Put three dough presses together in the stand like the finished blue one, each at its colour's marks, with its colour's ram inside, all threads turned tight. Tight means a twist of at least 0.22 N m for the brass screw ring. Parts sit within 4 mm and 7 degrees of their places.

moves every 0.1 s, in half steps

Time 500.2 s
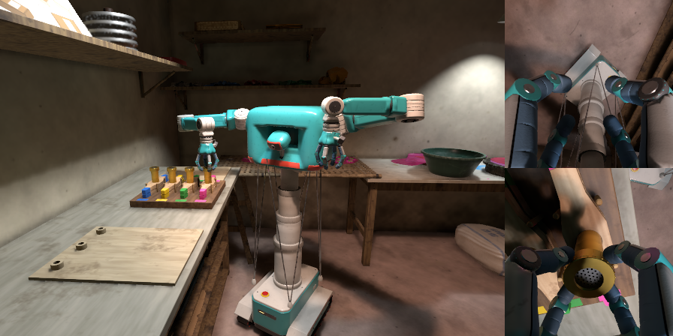C515 R444590591499600499535500406039t500474622i526500622m500526622r474500622e408539654 L571566511500600500441500419045t500529624i530500623m500471623r470500623e643516517

R501512502500552500500t500517493i478500490m500477490r521500491
R501510502499584498500i479500491
R501510502499602498500t500516494m500478491
R501510502499608498500
R501510502499608498500e501506502
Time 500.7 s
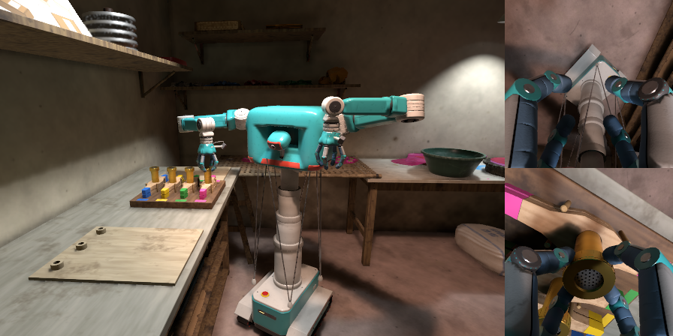C515 R444590591499600499455499411038t500474622i526500622m500526622r474500622e408540654 L571566511500600500441500419045t500529624i530500623m500471623r470500623e643516516

R501510502499608498500e500500500
R501510502499608498500e500504500
R501510502499608498500
R501510502499608498500i480499492r520499492
R501510502499610498500
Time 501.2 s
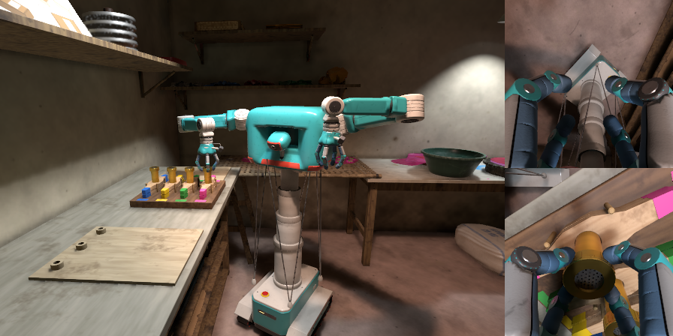C515 R444590591499600499400499491038t500474622i526500622m500526622r474500622e408540654 L571566511500600500441500419045t500529624i530500623m500471623r470500623e643516517

R501510502499610498500t500515494m500479491r519499492
R501510502499608498500r519499492
R501510502499608498500
R501510502499608498500
R501510502499608498500
